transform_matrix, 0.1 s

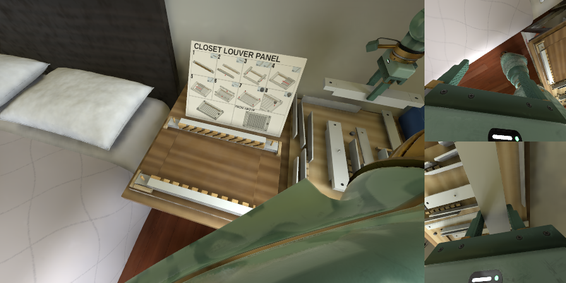R 291 -737 982, 0 0 -100, 70 -71 0, 48. L 391 412 1248, 0 0 -100, 0 -100 0, 110. Base. Head -28 56. Camera 117 -34 1394, 49 -26 -83, -47 -88 0
right matrix: 0.711 0.703 0.004 0.291 0.703 -0.711 0.003 -0.737 0.005 0.001 -1.000 0.982; gripper: 0.048
left matrix: 1.000 0.000 -0.002 0.391 0.000 -1.000 0.002 0.412 -0.002 -0.002 -1.000 1.248; gripper: 0.110
base: 0.000 0.000 0.000
head: -0.488 0.979

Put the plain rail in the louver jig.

right matrix: 0.692 0.721 0.000 0.265 0.721 -0.692 -0.004 -0.718 -0.003 0.003 -1.000 0.961; gripper: 0.038
left matrix: 1.000 0.000 -0.002 0.392 0.000 -1.000 0.002 0.413 -0.002 -0.002 -1.000 1.248
